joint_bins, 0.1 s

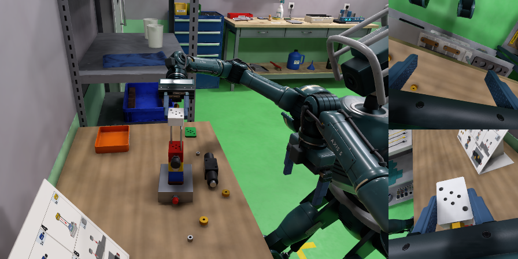R joints 113 57 -96 82 -34 65 -53, 539 -198 273, 23 83 -51, 96 -27 -1, 46. L joints 104 32 -68 124 118 -106 98, 290 94 187, 0 0 -100, 0 100 0, 110. Torso joints 252. Base. Camera 734 556 646, -28 -83 -48, -95 30 3

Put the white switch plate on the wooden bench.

128 128 128 127 128 129 128 83 128 128 128 128 128 128 128 255 128 128 128 128
